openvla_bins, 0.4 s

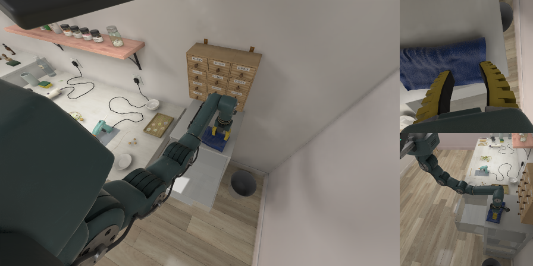R 115 15 764, -2 57 82, 89 39 -25, 51. Base. Head 113 54. Camera 1568, 0 -58 -81

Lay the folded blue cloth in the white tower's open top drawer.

146 157 150 128 130 132 138 128 128 128 128 128
